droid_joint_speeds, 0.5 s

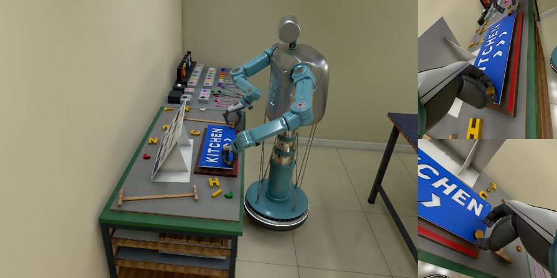R joints 69 -9 -94 95 32 -112 117, 377 87 921, 0 -1 -100, 94 -34 0, 41, tips 15 19 124, 23 74 125, 6 75 125. L joints 57 73 -72 70 129 -56 -83, 449 469 895, 2 -3 -100, -53 85 -3, 18, tips 17 -31 123, 24 -65 125, 5 -64 124. Torso joints 352. Base. Camera 686 1811 1820, -8 -86 -50, -100 8 2

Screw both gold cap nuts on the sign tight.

[0.00, 0.00, 0.00, 0.01, 0.00, -0.01, 0.00, 0.57, 0.000, 0.000, 0.000, 0.000, 0.000, 0.000, 0.000, 0.000, 0.000, 0.33, -0.65, -0.02, -1.05, -0.34, -1.17, -1.25, 0.97, -0.004, 0.000, 0.000, 0.000, 0.000, 0.000, 0.000, 0.000, 0.000, 0.000, 0.000, 0.000, 0.000]
